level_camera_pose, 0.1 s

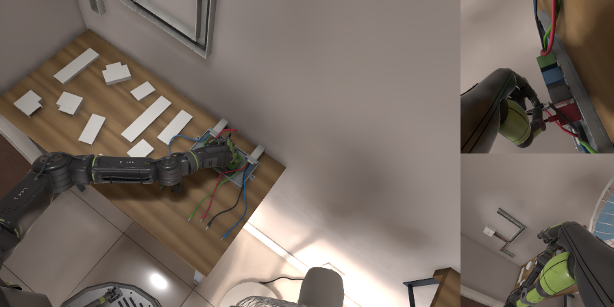R 36 659 -73, -68 1 73, 73 1 68, 96, tips 15 -12 123, 21 106 124, 4 106 125, -13 107 122, -28 104 102. L 98 982 492, 32 34 88, -95 7 32, 0, tips 17 -38 106, 19 -54 109, 6 -45 62, -11 -43 56, -22 -42 51. Base. Camera 1043, 10 90 41, 99 -11 0
R509665232432501573573501568096t500500500i500500500m500500500r500500500l500500500 L525745373532534588405507532000t500500500i500500500m500500500r500500500l500500500 B500500500

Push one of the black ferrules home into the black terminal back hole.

L524746374532534588405507532000t502485491i503515490r500500499
